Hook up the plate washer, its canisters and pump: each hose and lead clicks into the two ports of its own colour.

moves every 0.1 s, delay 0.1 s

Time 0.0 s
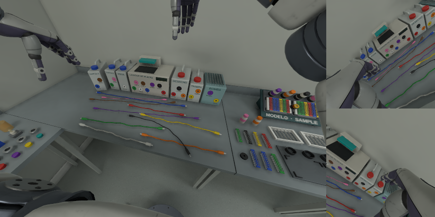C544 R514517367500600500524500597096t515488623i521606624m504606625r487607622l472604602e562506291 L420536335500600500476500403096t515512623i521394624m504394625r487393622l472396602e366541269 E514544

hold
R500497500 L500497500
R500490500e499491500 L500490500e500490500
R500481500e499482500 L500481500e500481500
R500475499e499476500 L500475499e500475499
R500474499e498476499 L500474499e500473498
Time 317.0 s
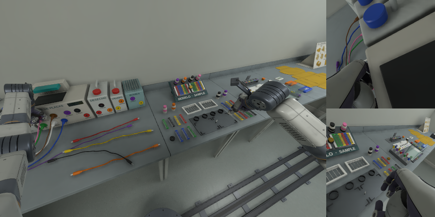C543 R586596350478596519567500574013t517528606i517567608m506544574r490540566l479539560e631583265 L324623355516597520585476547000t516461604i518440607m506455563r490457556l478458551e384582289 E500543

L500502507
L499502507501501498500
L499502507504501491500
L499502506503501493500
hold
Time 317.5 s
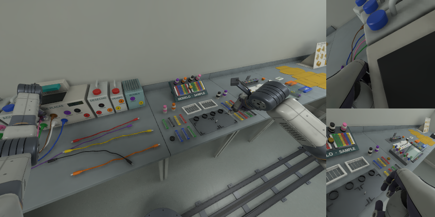C543 R586596350478596519567500574013t517527606i517567608m506544574r490540566l479539560e631583266 L324623355507598516587486548000t515460604i518440607m506455563r490457556l478458551e385584289 E500543

hold
L501502500
L502501498
hold
L502500500500500499500
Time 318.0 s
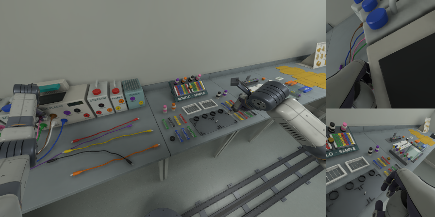C543 R586596350478596519567500574013t517527606i517567608m506544574r490540566l479539560e631583265 L324623354509598517587484547000t517460604i518440607m506455563r490457556l478458551e385585287 E500543

hold
hold
Lt505479485i505524484
Lt502492496i502510496
L501501500t500501500i500499500
L501501500t500503500i499497500
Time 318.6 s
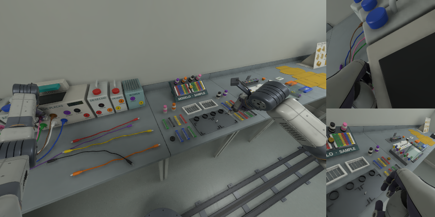C543 R586596350478596519567500574013t517527606i517567608m506544574r490540566l479539560e632583265 L325623354510598517587483547000t517461605i519440608m506455563r490457556l478458551e385585287 E500543

Lt500505499i499496499
Lt500511502i499493499m500501505r500502503l500501504
Lt500511503i499493500m500502507r500503504l500501503
Lt500506501i499496500m500501508r500502506l501502506
Lt500501500i500501501m500500506l500500503
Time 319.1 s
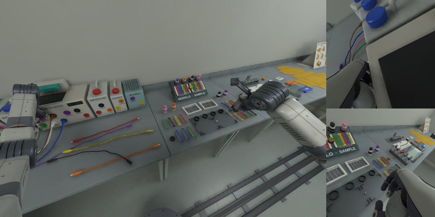C543 R586596350478596519567500574013t517527606i517567608m506544574r490540566l479539560e631583265 L325623354510598517587483547012t517471606i517432607m506456567r490459559l478459553e385585287 E500543

Lm500500505r500500502l500500503
Lr500500502l500500502
Li500501500r500500502
L500499499r500500502
L500495497r500500502l500500501
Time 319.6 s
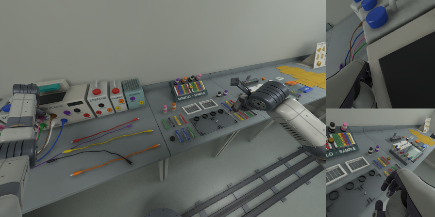C543 R586596350478596519567500574013t517527606i517567608m506544574r490540566l479539560e631583265 L325623354510598517586483547012t517472606i517433608m506457574r490460564l478460558e385585286 E500543

L501489493500501500500r500500502
L504481486501504501500
L508475479501508501500
L515471474501512502500l501501501
L523471473501516502500
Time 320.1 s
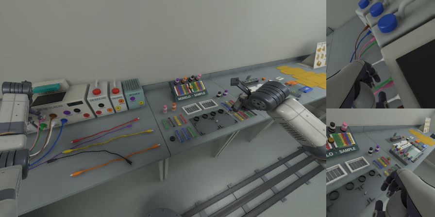C543 R586596350478596519567500574013t517528606i517567608m506544574r490540566l479539560e631583265 L327615347510598517590484541012t517472606i517433608m506457574r490460566l478460559e381589279 E500543

L533476479502518502500
L541481486502519502500
R495501503500499500500 L548487495502520503500
R489502505500497500500 L551491501502521503500
R480503509500494500500 L552494506502521502500e504511492
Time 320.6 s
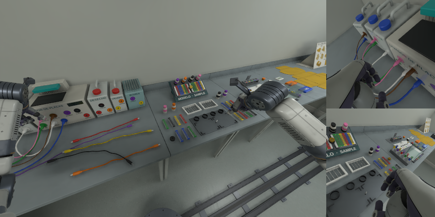C543 R585596351478596519566500575013t517527606i517567608m506544574r490540566l479539560e631584266 L346605340509598518599489510012t517472606i517433608m506457574r490460566l479461560e377597264 E500543

R471505513500492500500 L552494508503521501500e504509495
R462506517500490500500 L553494508503521501500e505508498
R456507519500488500500 L552494508503520501500
R452507521500487500500 L553494509503520501500
R452508522500487500500 L552494509504520501500
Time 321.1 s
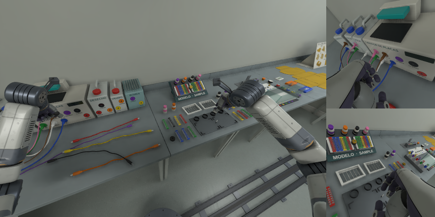C543 R568599358475596515553501585013t517528606i517567608m506544574r490540566l479539560e623589276 L372601343512598519596493474012t517472606i517433608m506457574r490460566l479461560e380602261 E500543

R451507521500487500500 L552494508504521501500
R452507520501487500500 L552494507504521500500
R458506518501489500500 L552494508504520500500
R466505515501490501500 L552494508504520500500
R476504511500493501500 L547495507503518500500e508503511
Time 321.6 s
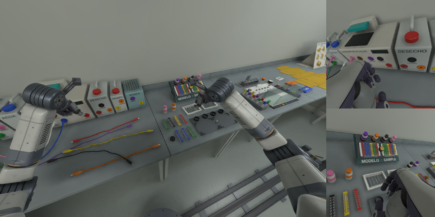C543 R545602368473596509534500594013t517528606i517567608m506544574r490540566l479539560e608594291 L399598347517596520581498442012t517472606i517433608m506457574r490460566l479461560e385606265 E500543

R484503507500496501500 L540495506503515499500
R492501503500498500500 L529496504502511499500
L520498503502508499500
L509499501
hold
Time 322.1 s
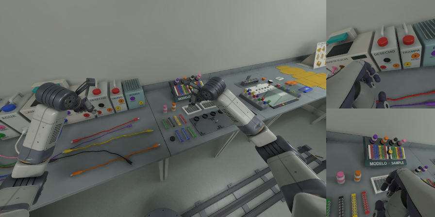C543 R539603370472596507528501596013t517527606i517567608m506544574r490540566l479539560e603595294 L415596350522596520567500426012t517472606i517433608m506457574r490460566l479461560e388607270 E500543

R500500500 L500500500500500500500
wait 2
B500501503
B498505511
B496511523
B494517536
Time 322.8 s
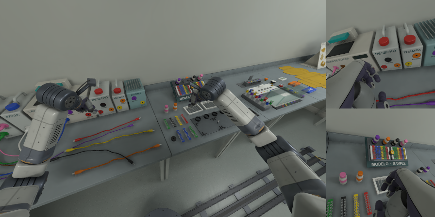C543 R539604370472596507528501596013t517528606i517567608m506544574r490540566l479539560e603595293 L415596349521596520567500426012t517472606i517433608m506457574r490460566l479461560e389607271 E500543

B492523548
B491528557
B492532565
B492536572
B493539576
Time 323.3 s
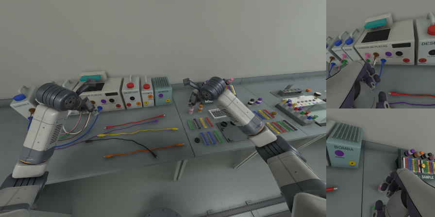C543 R539603370472596507528501596013t517528606i517567608m506544574r490540566l479539560e606595292 L415596350522596520567500426012t517472606i517433608m506457574r490460566l479461560e392607273 E500543

B496541578
B498541579
B500540577
B502537574
B504534568
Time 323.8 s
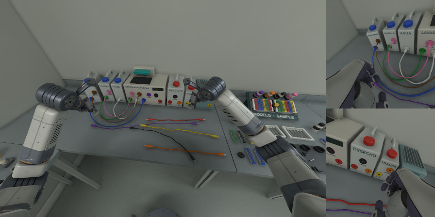C543 R539603370472596507528501596013t517528606i517567608m506544574r490540566l479539560e607595291 L416596350522595520567500426012t517472606i517433608m506457574r490460566l479461560e392607273 E500543

B505530562
B506525551
B505520541
B504514530
B503508517
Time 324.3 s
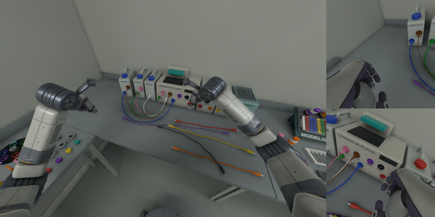C543 R539603370472596507528501596013t517527606i517567608m506544574r490540566l479539560e605595293 L416596349522595520567500426012t517472606i517433608m506457574r490460566l479461560e391607271 E500543

hold
hold
hold
hold
hold
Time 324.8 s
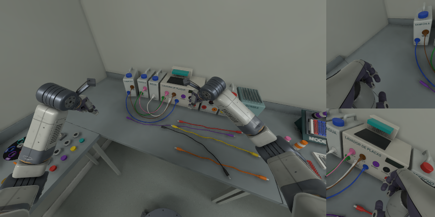C543 R539603370472596508528501596013t517527606i517567608m506544574r490540566l479539560e602595294 L415596350522596520567500426012t517472606i517433608m506457574r490460566l479461560e388607270 E500543

hold
hold
hold
R500505500
R499512500
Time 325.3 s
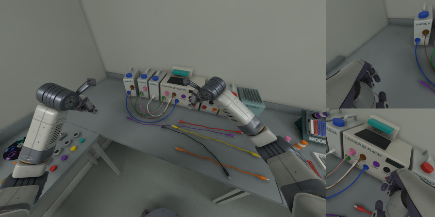C543 R539603370472596508528501596013t517527606i517567608m506544574r490540566l479539560e603595294 L415596350522596520567500426012t517472606i517433608m506457574r490460566l479461560e389607270 E500543

R499523500
R499533500
R499542500
R498547500
R498545500500499500500
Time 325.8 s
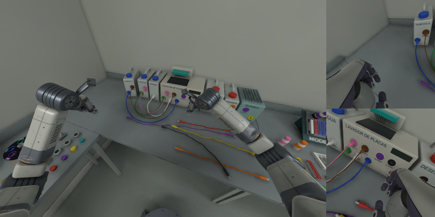C543 R538618370472596507528501596013t517528606i517567608m506544574r490540566l479539560e603600290 L415596350522596520567500426012t517472606i517433608m506457574r490460566l479461560e389607270 E500543

R499538500
R499528500
R500518499
R500509500e502500498
R500503500
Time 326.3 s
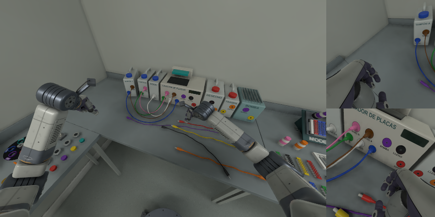C543 R538634370472596507527501596013t517527606i517567608m506544574r490540566l479539560e602606285 L415596350522596520567500426012t517472606i517433608m506457574r490460566l479461560e389607270 E500543

hold
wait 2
R498504501t501502500i501497499
R495509501t501511496i502489495m500500498r500500498l500500498
R491516502t501504499i501496498m501500500r500500499l500499500
R490519502501500500500t502512495i502489495m500500498r500500498l500500498
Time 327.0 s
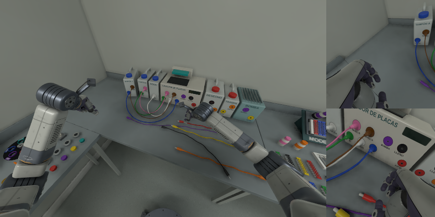C543 R537636370472596507527501596009t517530605i518563607m506544574r490540566l479539559e602607285 L415596350522596520567500426012t517472606i517433608m506457574r490460566l479461560e389607270 E500543

R491520502t500498501i500500501m500500501r500500501l500500501
R494519501t501505498i501493498m500500498r500500498l500501499
R497513501t499493504i498507504m500500502r500500501l500500501
R500508500r500500501
Rt499492504i498509504m500500502
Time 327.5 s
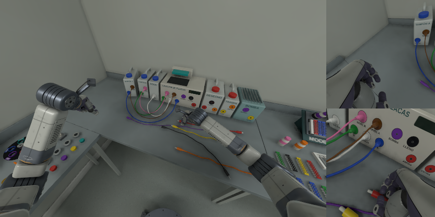C543 R533644371472596508527500596000t518537603i519556604m506544572r490540564l478540558e598610284 L415596350522596520567500426012t517472606i517433608m506457574r490460566l479461560e389607270 E500543

Rt499496501i498507504
Rt500499500i500503502
R500500500i500499500
Rt500501500
Rt500505500i501494499
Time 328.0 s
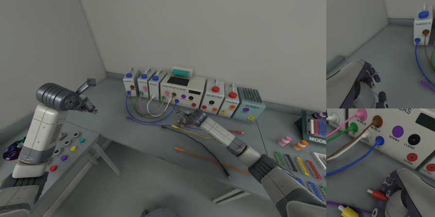C543 R534645371472596508527500596009t518530606i518565609m506544574r490540566l478539559e598611283 L415596350522596520567500426012t517472606i517433608m506457574r490460566l479461560e389607270 E500543

hold
R500499501i501495500
R500499500t500497500i500499500
Rt501510494i502489493m500500498r500500499l501500499
Rt503522485i504479484m500500497r500500497l501500497
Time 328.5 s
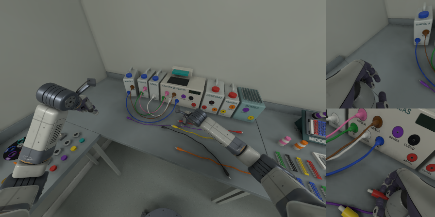C543 R533645371472596508527500596004t517533607i518560608m506544574r490540566l478539559e598611284 L415596350522596520567500426012t517472606i517433608m506457574r490460566l479461560e389607270 E500543

Rt504530478i506474478m500500497
Rt504527480i506475479m500500497r500500497
Rt504528479i506473478m500500497r500500497l501501498
R500501500m500500497l501501498
R500502500m500500497r500500497l500501498
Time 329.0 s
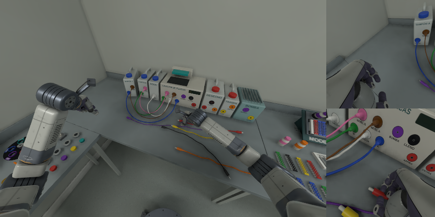C543 R534645371472596508527500596000t518537605i518559607m506544570r490540562l479539556e598611284 L415596350522596520567500426012t517472606i517433608m506457574r490460566l479461560e389607270 E500543

hold
R500502500i507471477m500500497r500501497l500500498
R500501500
R500498500m500500497r500501498l500501498
R500493500499501500500
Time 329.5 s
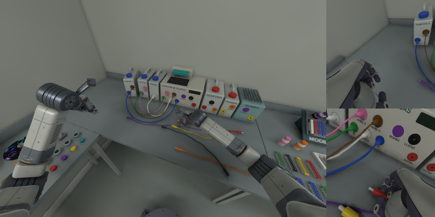C543 R534646371472596508527500596000t518537605i518560607m506544566r490541558l479540553e598611283 L415596350522596520567500426012t517472606i517433608m506457574r490460566l479461560e389607270 E500543

R500488501498504501500m500501498r499501498
R500484501497508501500
R500483501495512502500
R500483501493515503500
R501485501492517503500
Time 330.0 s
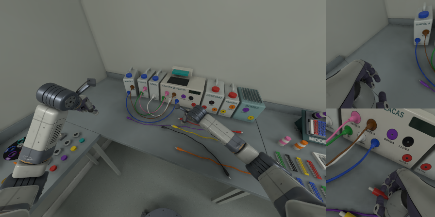C543 R534640371471595507537505593000t518537605i518560607m506545563r490542556l478541552e596610286 L415596350522596520567500426012t517472606i517433608m506457574r490460566l479461560e389607270 E500543

R502485501492518503500e487495514
R503485502492518504500
R503486502492518505500
R504487502493518505500
R505488503493518505500
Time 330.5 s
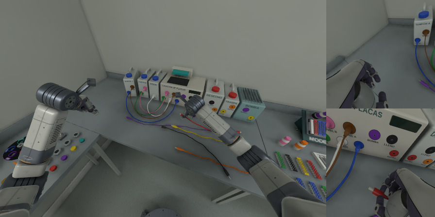C543 R534633372466594503562520576000t518537605i518560607m506545563r490542556l478541552e589608292 L415596350522596520567500426012t517472606i517433608m506457574r490460566l479461560e389607270 E500543

R507490504494518506500
R509491505494518506500
R511493506494518507500
R511495506495518507500
R512498506495518507500
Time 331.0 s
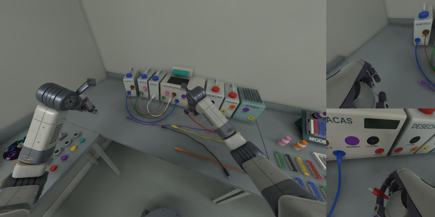C543 R538627374457590505579535551000t518537605i518560607m506545563r490542556l478541552e584607296 L415596350522596520567500426012t517472606i517433608m506457574r490460566l479461560e389607270 E500543

R512499507496518507500
R512500507497518508500
R512502507497519508500e498500500
R512505506497519509500
R511506506498518509500
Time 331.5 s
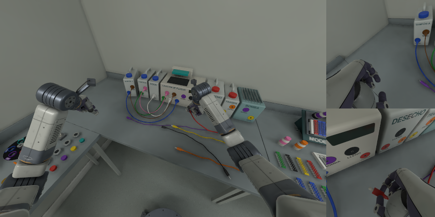C543 R544627378448584515585549521000t518537605i518560607m506545563r490542556l478541552e581607297 L415596350522596520567500426012t517472606i517433608m506457574r490460566l479461560e389607270 E500543

R509508506499518508500
R508509506500518508500t503526480i507471476r500501500l500501499
R506511505500518508500
R504513504500518509500
R502512503501517508500
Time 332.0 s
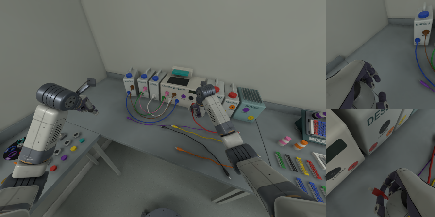C543 R548631381443576530579561494000t518537605i518560608m506545563r490542556l478542551e579610295 L415596350522596520567500426012t517472606i517433608m506457574r490460566l479461560e389607270 E500543

R502512503501515507500
R502508502501512506500
R501507501501509504500
R500503501501505502500
hold
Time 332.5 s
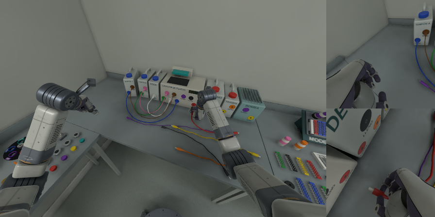C543 R549636383443569545567570477000t518537605i518560608m506545563r490543556l478542551e576614292 L415596350522596520567500426012t517472606i517433608m506457574r490460566l479461560e389607270 E500543

hold
hold
hold
R501500501
R502500505
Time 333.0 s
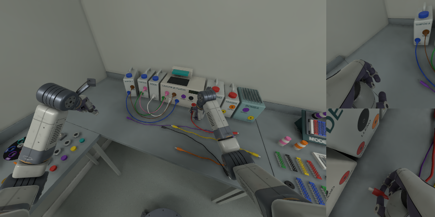C543 R549636383444568546567571476000t518537605i518560608m506545563r490543556l478542551e576615292 L415596350522596520567500426012t517472606i517433608m506457574r490460566l479461560e389607270 E500543

R503500510
R505499518501501500500
R507498525
R508499526
R508499524500501499500
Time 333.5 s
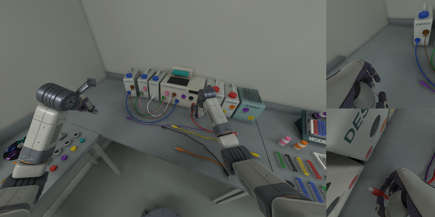C543 R551636390444568547566571476000t518537605i518560608m506545563r490543556l478542551e575611296 L415596350522596520567500426012t517472606i517433608m506457574r490460566l479461560e389607270 E500543

R506499518
R505499513500502500500
R503500508
R502500505
Ri507471475
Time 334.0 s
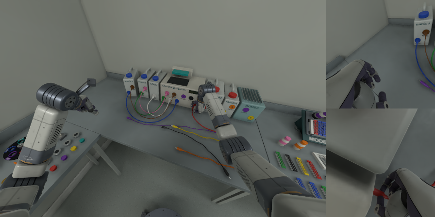C543 R554636399445569548566571475000t517537605i518560608m506545563r490543556l478542551e573604302 L415596350522596520567500426012t517472606i517433608m506457574r490460566l479461560e389607270 E500543

R501500503
hold
R501500502499500500500
hold
hold
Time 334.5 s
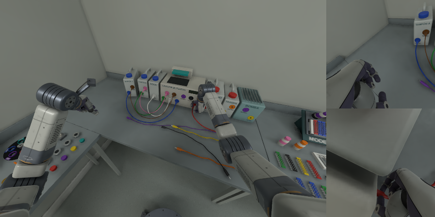C543 R554635399445569548566571474000t517538605i518560608m506545563r490543556l478542551e572604302 L415596350522596520567500426012t517472606i517433608m506457574r490460566l479461560e389607270 E500543

R500500501
hold
hold
R500500503499501497500
R501499506496501490500
R501498508493502484500
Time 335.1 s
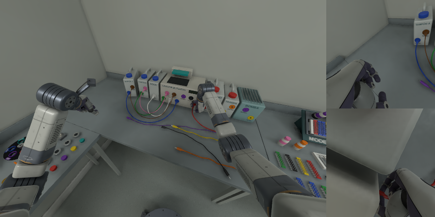C543 R554636400447571547568568473000t517538605i518560608m506545563r490543556l478542551e572603303 L415596350522596520567500426012t517472606i517433608m506457574r490460566l479461560e389607270 E500543

R500497509491503482500
R500498508491503482500t506525481i508470474
R500498508492503482500
R501498507495503489500
R502498506500502503500
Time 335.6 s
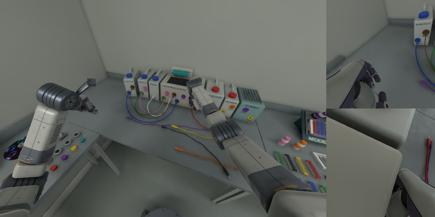C543 R554636401473589537582541461000t516538605i518561607m506545563r490543556l478542551e563591312 L415596350522596520567500426012t517472606i517433608m506457574r490460566l479461560e389607271 E500543

R503499506505501513500t506525480i507470477
R504499506507500518500
R504498506508500518500
R503498506508500518500
R503499506
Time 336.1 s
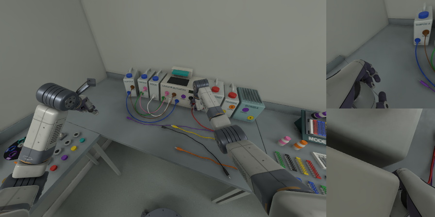C543 R554635401454577544570562464000t515539605i518561607m506545563r490543556l478542551e567595309 L415596350522595520567500426012t517472606i517433608m506457574r490460566l479461560e389607271 E500543

R502498506499499498500
R501499507495499487500
R500499507494500482500
R501499507494500481500
R501499506493500481500
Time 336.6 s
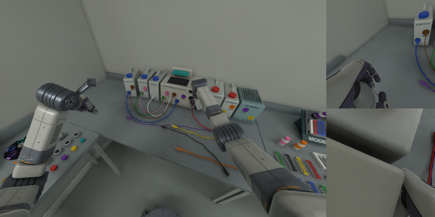C543 R555636402463583541576553461000t515539604i518562607m506545563r490543556l478542551e566594310 L415596350522596520567500426012t517472606i517433608m506457574r490460566l479461560e389607271 E500543

R501499506496499489500
R502499506501499502500
R503498506506500513500
R504498506507500518500
R504498506508500518500
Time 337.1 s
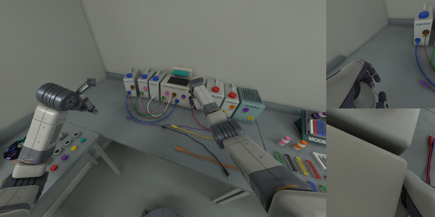C543 R555636402465584540577551461000t514539604i518562607m506545563r490543556l478542551e563591312 L415596350522595520567500426012t517472606i517433608m506457574r490460566l479461560e389607271 E500543

R503498506508500519500
R503498507505500511500
R502498507500499498500
R501498507496499487500
R501498507494499482500
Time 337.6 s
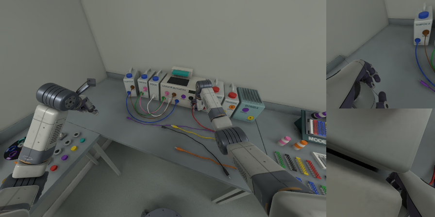C543 R554635402453576545569563464000t514540604i518562607m506545563r490543556l478542551e568597309 L415596350522595520567500426012t517472606i517433608m506457574r490460566l479461560e389607271 E500543

R501498508493500481500
R501499508493500481500
R502499507
R503498507502499502500
R504498506506499513500
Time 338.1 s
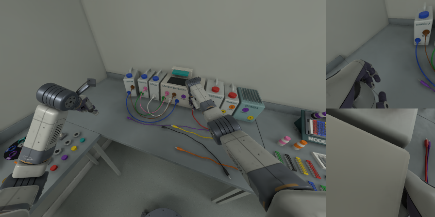C543 R555636402474589537581541459000t514540603i518563607m506545563r490543556l478542551e560587314 L416596350522595520567500426012t517472606i517433608m506457574r490460566l479461560e389607271 E500543

R504498506507499517500
R504498507507500518500
R504498507507500518500
R504498506507499515500
hold
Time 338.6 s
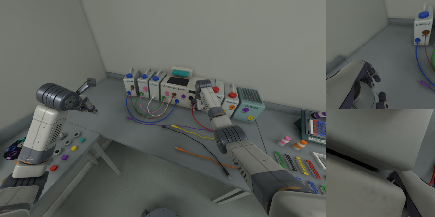C543 R555635403450574545566567465000t513540604i518562607m506545563r490543556l478542551e567596309 L415596350522595520567500426012t517472606i517433608m506457574r490460566l479461560e389607271 E500543

hold
hold
R503498508498500493500
R503498508496500489500
R503498508500500497500
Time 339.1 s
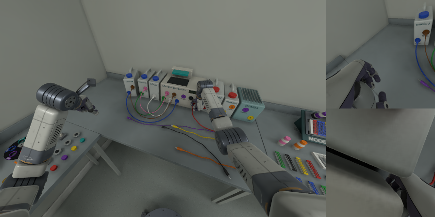C543 R555635403451575545567565465000t513540604i518563607m506545563r490543556l478542551e568597308 L415596350522595520567500426012t517472606i517433608m506457574r490460566l479461560e389607271 E500543

R504498507503500506500
R504498507502499502500
R503498508498499493500
R503498508500500497500
R504498507504500507500
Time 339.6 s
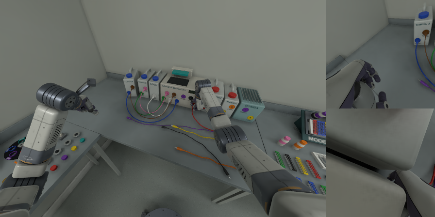C543 R555635403453577544569563464000t513540604i518563607m506545563r490543556l478542551e567596310 L415596350522595520567501426012t517472606i517433608m506457574r490460566l479461560e389607271 E500543

R503499502505499510500
R501499497
R500499497
hold
hold
